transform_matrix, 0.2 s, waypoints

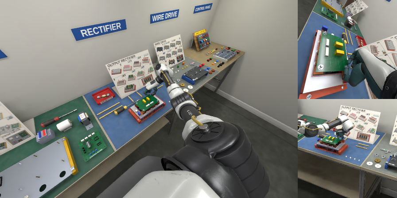R 508 -445 80, 5 8 -100, 48 87 9, 7, tips 18 31 106, 18 63 108, 6 43 74, -10 40 66, -22 39 60. Base. Head -40 48. Camera 54 -56 699, 51 -43 -74, -64 -77 0
matrix: -0.876 0.480 0.046 0.508 0.482 0.873 0.077 -0.445 -0.003 0.089 -0.996 0.080; gripper: 0.007; thumb: 0.018 0.031 0.106; index: 0.018 0.063 0.108; middle: 0.006 0.043 0.074; ring: -0.010 0.040 0.066; little: -0.022 0.039 0.060
base: 0.000 0.000 0.000
head: -0.696 0.835

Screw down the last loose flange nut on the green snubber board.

matrix: -0.874 0.484 0.044 0.507 0.486 0.871 0.075 -0.446 -0.002 0.087 -0.996 0.079; thumb: 0.018 0.030 0.106; little: -0.021 0.039 0.060
